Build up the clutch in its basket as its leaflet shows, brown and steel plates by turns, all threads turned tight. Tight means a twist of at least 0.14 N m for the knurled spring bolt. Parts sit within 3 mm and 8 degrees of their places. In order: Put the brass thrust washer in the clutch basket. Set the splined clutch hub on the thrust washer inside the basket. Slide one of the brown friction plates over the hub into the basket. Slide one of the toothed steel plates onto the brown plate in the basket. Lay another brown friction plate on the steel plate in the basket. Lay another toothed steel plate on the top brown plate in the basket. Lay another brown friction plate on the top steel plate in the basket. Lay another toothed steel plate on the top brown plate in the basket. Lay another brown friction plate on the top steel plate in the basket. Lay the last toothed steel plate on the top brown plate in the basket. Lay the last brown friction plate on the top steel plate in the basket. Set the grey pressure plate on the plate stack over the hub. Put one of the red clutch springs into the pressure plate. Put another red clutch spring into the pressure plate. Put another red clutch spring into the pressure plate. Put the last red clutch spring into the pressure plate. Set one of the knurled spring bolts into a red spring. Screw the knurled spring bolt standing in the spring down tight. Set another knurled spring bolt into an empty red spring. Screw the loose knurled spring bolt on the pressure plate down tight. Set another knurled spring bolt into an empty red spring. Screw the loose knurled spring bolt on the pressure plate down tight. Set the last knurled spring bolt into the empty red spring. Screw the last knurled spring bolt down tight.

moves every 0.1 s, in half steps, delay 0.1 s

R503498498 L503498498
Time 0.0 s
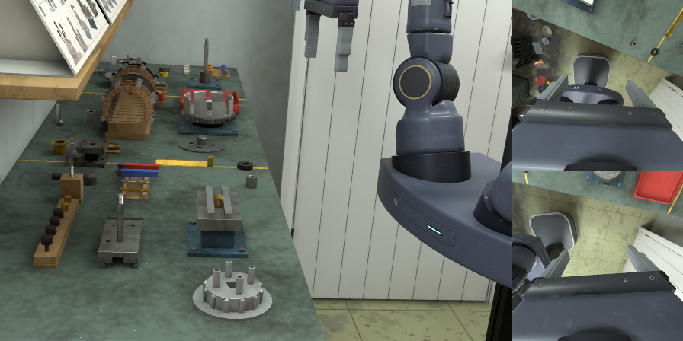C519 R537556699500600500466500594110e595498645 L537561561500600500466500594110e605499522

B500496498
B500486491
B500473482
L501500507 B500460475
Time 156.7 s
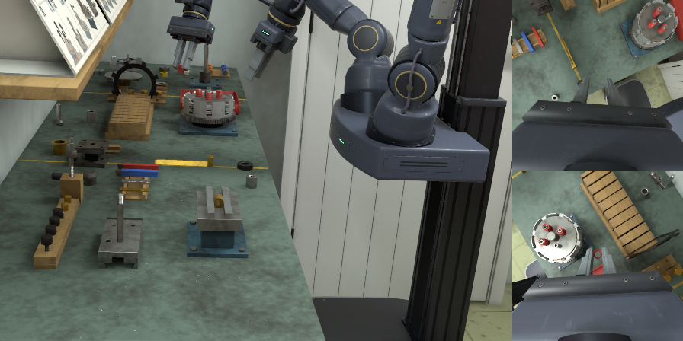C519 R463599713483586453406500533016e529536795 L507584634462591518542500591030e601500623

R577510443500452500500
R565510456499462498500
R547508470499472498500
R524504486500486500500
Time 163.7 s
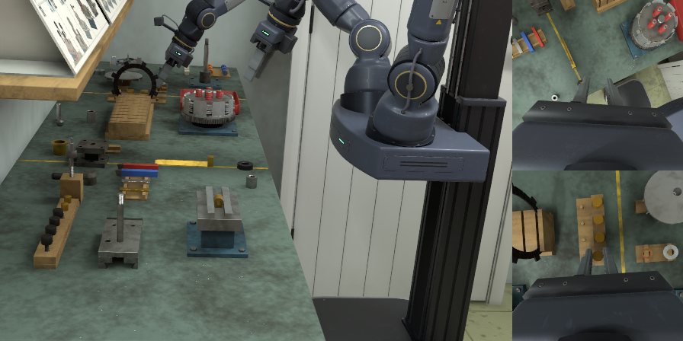C519 R442618754450587495489500599020e531527787 L507584634462591518542500591030e601500623

R538444432500474500500
R543450419500470500500
R545456415500468500500e514488502
R545462413499468498500
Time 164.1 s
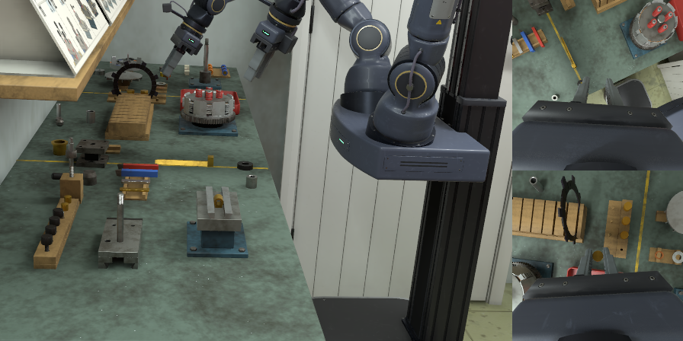C519 R449608741452587486472500596020e536522786 L507584634462591518542500591030e601500623

R547470414499470498500
R548472410500468500500
R550474409500468500500
R550478406498468501500
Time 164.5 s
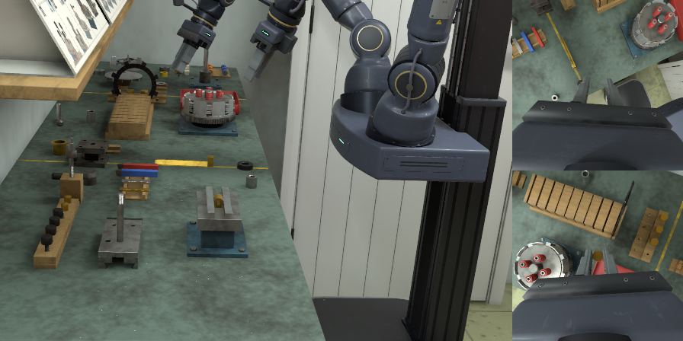C519 R460601719458587474448500585020e537520785 L507584634462591518542500591030e601500623

R548484410498470501500
R550494412499470498500e478510482
R548504416499470498500e471516480
R537508434500478500500e474514480
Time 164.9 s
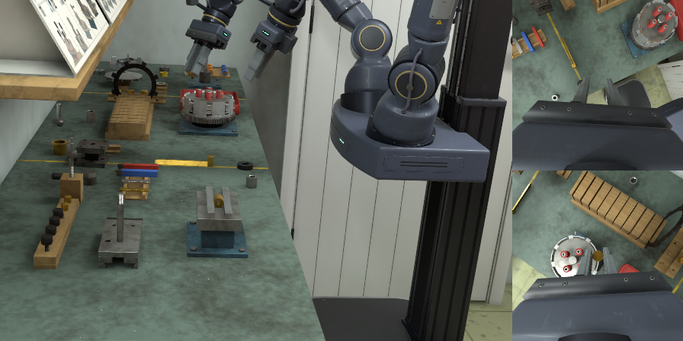C519 R470599700465587465430500571020e535520781 L507584634462591518542500591030e601500623

R525506457500486500500e485508484
R515504478e491506492
Re496504498
hold
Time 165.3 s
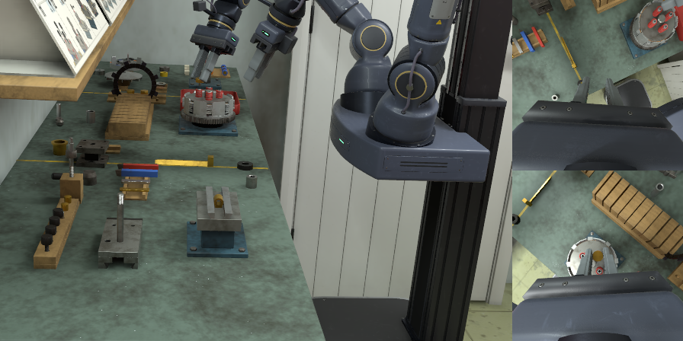C519 R475600692468587462423500564020e531522777 L507584634462591518542499591030e601500623

hold
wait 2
R500508500498500501500
R500516500
R501518502
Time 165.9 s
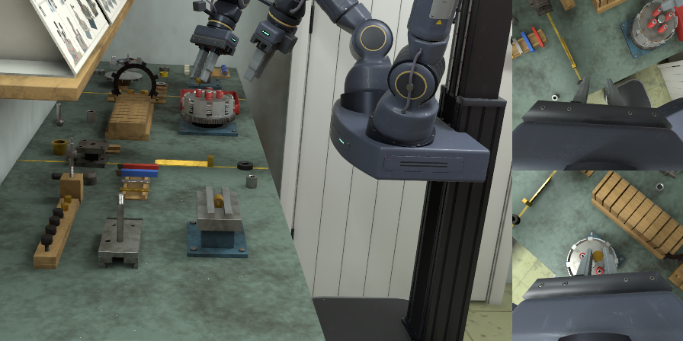C519 R474601692468587461423501564020e531522777 L507584634462591518542500591030e601500623

R501512502
R501506502
hold
hold
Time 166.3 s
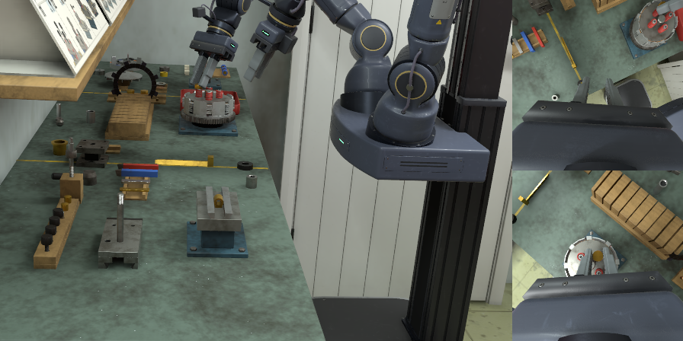C519 R474604692468586461423501564020e530523777 L507584634462591518542500591030e601500623

R501500502500500500510
R501500502500500500505
hold
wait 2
R503498500
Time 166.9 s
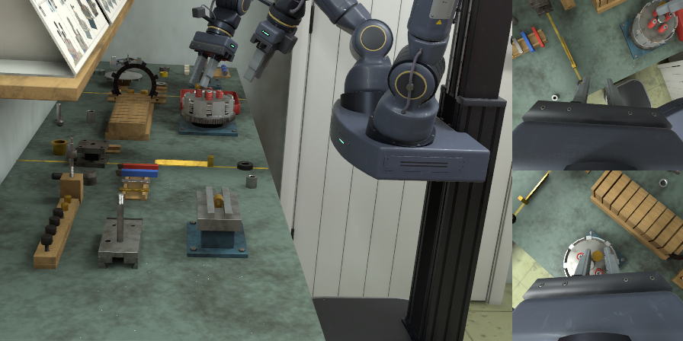C519 R474604692468586461423501564025e530523777 L507584634462591518542499591030e601500623

R504498499506480498500e481526515
R506500501515444493500
R504502502524420488500
R504500502528408490500
